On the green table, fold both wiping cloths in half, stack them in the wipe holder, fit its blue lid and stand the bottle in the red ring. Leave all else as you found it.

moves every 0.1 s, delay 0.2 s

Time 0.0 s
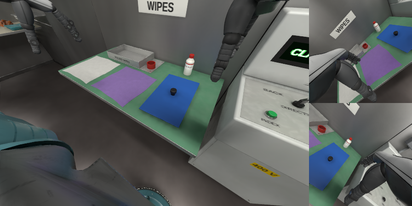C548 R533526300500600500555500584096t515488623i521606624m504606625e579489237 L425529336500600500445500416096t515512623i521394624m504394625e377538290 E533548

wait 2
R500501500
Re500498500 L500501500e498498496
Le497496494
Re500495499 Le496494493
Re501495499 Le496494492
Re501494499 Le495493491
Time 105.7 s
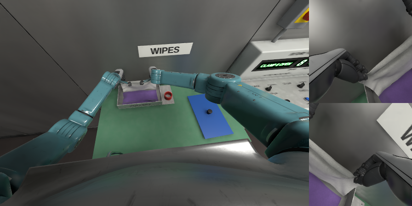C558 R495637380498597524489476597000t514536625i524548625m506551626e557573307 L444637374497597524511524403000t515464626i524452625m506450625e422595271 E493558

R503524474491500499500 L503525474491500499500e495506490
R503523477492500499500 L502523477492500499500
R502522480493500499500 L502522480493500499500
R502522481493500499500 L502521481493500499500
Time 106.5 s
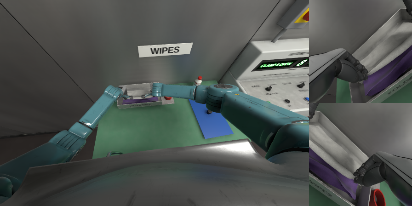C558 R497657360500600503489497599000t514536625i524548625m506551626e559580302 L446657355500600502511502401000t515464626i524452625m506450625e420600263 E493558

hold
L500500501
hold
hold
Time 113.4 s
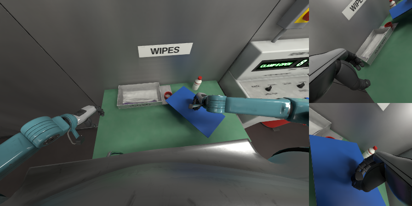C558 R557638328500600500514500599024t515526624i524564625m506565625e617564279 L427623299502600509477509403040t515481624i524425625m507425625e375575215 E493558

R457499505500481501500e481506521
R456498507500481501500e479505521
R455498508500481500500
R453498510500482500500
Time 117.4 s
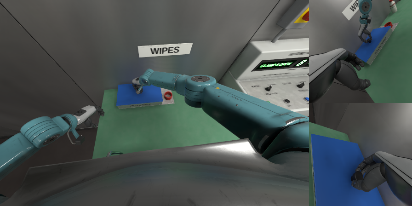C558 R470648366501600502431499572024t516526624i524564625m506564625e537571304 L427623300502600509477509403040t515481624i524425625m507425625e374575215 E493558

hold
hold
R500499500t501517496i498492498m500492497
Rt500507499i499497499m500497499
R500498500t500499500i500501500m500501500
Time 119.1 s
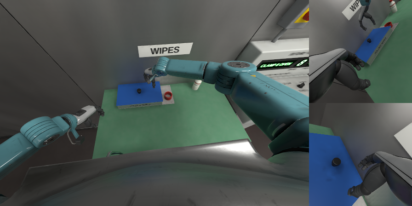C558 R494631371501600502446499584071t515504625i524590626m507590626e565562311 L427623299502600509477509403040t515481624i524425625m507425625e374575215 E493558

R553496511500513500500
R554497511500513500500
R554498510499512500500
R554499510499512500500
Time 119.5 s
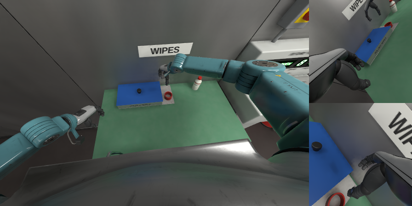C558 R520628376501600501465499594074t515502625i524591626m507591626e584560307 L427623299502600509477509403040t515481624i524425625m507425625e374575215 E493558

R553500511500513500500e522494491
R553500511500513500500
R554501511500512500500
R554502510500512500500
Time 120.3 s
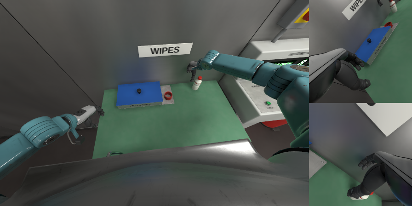C558 R566629385500600500501500600074t515502625i524591626m507591626e600558299 L427623299502600509477509403040t515481624i524425625m507425625e374575215 E493558

R529501506501507499500
R516501503
R506501501500501500500
R500500500
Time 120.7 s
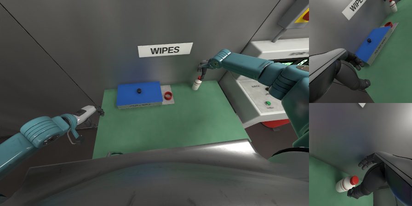C558 R580630388500600500513500599074t515502625i524591626m507591626e601557299 L427623299502600509477509403040t515481624i524425625m507425625e374575215 E493558

hold
R500501500t500501500i500499500m500498500
R500510500t500503500i500497500m500495500
R499519500
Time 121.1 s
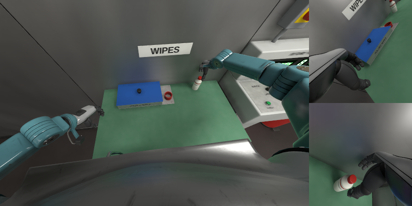C558 R582630388500600500514500599074t515502625i524591626m507591626e602557299 L427623299502600509477509403040t515481624i524425625m507425625e374575215 E493558

R499522500t500504500i500497500m500495500
R500522500t500503500i500497500m500495500
R500520500t500503500i500497500m500495500
R500519500t500503500i500497500m500494500
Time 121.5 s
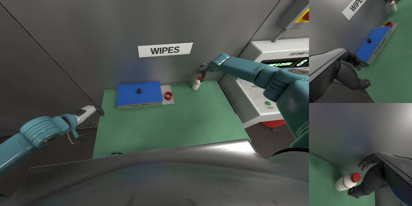C558 R582636388500600500514500599067t515505625i524588626m507586626e599561299 L427623299502600509477509403040t515481624i524425625m507425625e374575215 E493558

R499516500t500504500i500496500m500494500
R500514500i500496500m500494500
R500508500t500504500i500496500m500494500
Rt500504500i500496500m500494500
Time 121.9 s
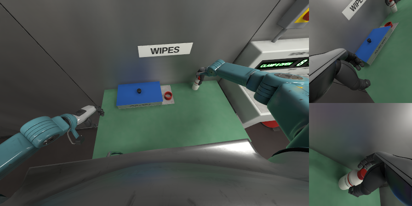C558 R582644388500600499514501599058t515509625i524584626m506579626e595565300 L427623299502600509477509403040t515481624i524425625m507425625e374575215 E493558

Rt500504500i500495500m500494500
Rt500504500i500495500m500500499
Rt500504500i500494500
Rt500499500i500494500
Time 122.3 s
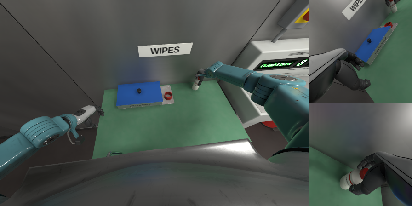C558 R582646388500600500514500599047t515513625i524578626m506572626e594566300 L427623299502600509477509403040t515481624i524425625m507425625e374575215 E493558

Ri500494500
Rt500504499i500498499m500498499
Rt501513498i499495499m500495499
Rt501521497i499492498m500492498
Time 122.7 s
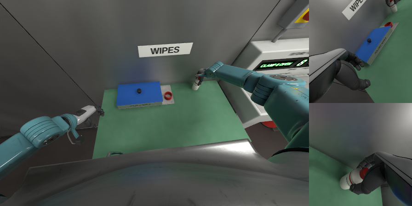C558 R582646388500600500514500599045t515513625i524572626m506574625e594566300 L427623299502600509477509403040t515481624i524425625m507425625e374575215 E493558

R500498500t502521497i499489498m500491498
R499489500t501520496i499488497m500490497
R497478500
R489469496500498500500t501513498i498491498m499493498e517481497
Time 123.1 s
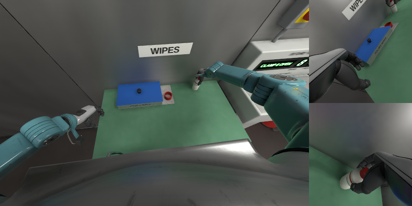C558 R582646387500600500514500599041t515517624i524573626m507573625e595565300 L427623299502600509477509403040t515481624i524425625m507425625e374575215 E493558

R478466491500496500500t502515497e517480496
R466475486500494500500t502517497i498490498m499492498e512486496
R457486483500493500500t502520497i499489498m500491498
R452494481499492500500t502521496
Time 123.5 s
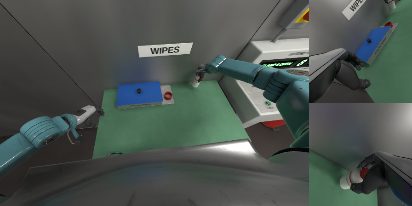C558 R575634385500600500510500599041t515517624i524572625m506572625e601559299 L427623299502600509477509403040t515481624i524425625m507425625e374575215 E493558

R451495481500492501500
R451497480500492501500m500491497
R453497480499493500500
R455496481499493500500e488501508
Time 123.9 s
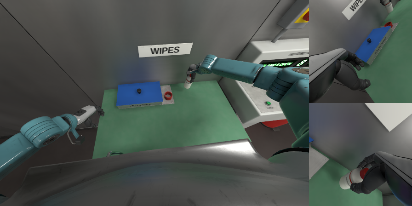C558 R557631378500600500500500600040t515517624i524572625m506572625e601559299 L427623299502600509477509403040t515481624i524425625m507425625e375575215 E493558

R457497483500493500500e487500508
R465499486500494500500
R472501489500496500500
R478505491500497500500
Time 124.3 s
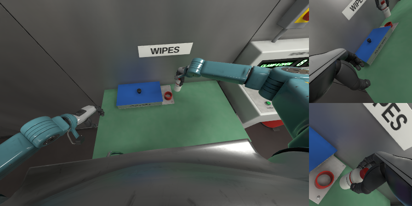C558 R538630370500600500489500599040t515517624i524572625m506572625e596560302 L427623299502600509477509403040t515481624i524425625m507425625e375575215 E493558

R480508492499497501500
R484512493
R489512495500499500500
R495508497
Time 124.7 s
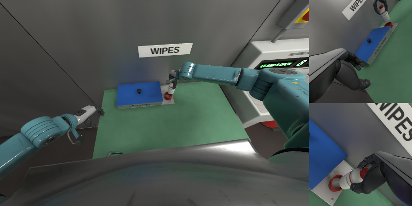C558 R527632366500600500484500599040t515517624i524572625m506572625e591563303 L427623299502600509477509403040t515481624i524425625m507425625e375575215 E493558

hold
hold
hold
R499501501500500499500
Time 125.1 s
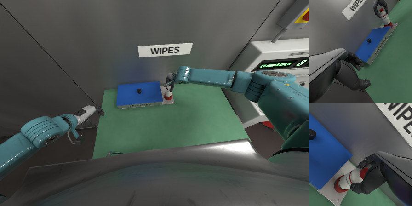C558 R524635364500600500483500599040t515517624i524572625m506572625e588565303 L427623299502600509477509403040t515481624i524425625m507425625e375575215 E493558

R499503502499500498500
R499504502499500498500
R500504502
R500504500
R500504500
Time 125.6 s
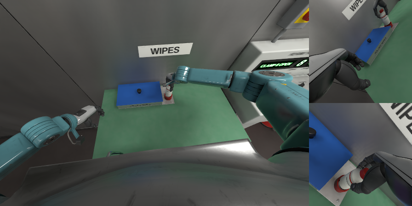C558 R524637365502600499483502599040t515517624i524572625m506572625e587566304 L427623299502600509477509403040t515481624i524425625m507425625e375575215 E493558

R500505500
R500506500
R500506500
R500505500
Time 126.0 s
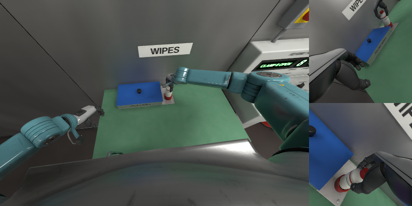C558 R524639365502600499483502599040t515517624i524572625m506572625e586567304 L427623299502600509477509403040t515481624i524425625m507425625e375575215 E493558

R500505500
R500505500
R500505500
R500505500
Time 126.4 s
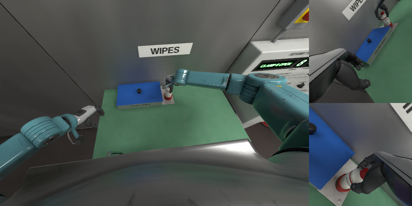C558 R524641365502600499483502599040t515517624i524572625m506572625e585568304 L427623299502600509477509403040t515481624i524425625m507425625e375575215 E493558

R500505500
R500506500
R500506500e497500502
R500505500
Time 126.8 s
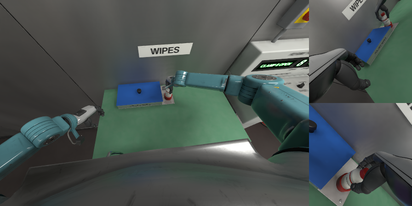C558 R524644365502600499483502599040t515517624i524572625m506572625e584570303 L427623299502600509477509403040t515481624i524425625m507425625e375575215 E493558

R499503500
R500503500
R500503500
R500505500
